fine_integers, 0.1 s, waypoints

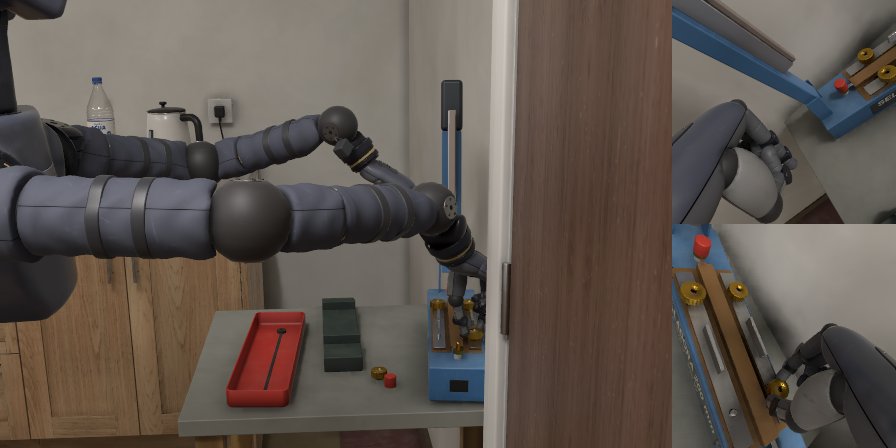R 720 -70 80, -3 -1 -100, 90 43 -4, 7, tips 16 31 124, 16 62 125, 6 44 72, -10 40 63, -21 39 58. L 668 240 151, 0 0 -100, -97 24 0, 0, tips 21 -44 80, 18 -47 124, 6 -43 74, -10 -40 66, -23 -38 59. Base. Camera 374 -1163 525, 13 96 -24, 99 -14 -2
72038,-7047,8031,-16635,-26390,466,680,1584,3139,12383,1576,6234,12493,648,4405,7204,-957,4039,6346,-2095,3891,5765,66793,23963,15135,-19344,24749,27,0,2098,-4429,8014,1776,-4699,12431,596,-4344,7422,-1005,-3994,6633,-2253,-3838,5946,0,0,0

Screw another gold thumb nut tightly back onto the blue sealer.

72134,-7149,7826,-16718,-26369,447,0,1929,6659,10620,2248,2717,10627,646,4402,7034,-961,4045,6177,-2043,3923,5587,66792,23977,15162,-19347,24752,34,0,2097,-4447,8022,1769,-4738,12467,595,-4344,7412,-953,-4018,6642,-2252,-3838,5938,4,0,-8
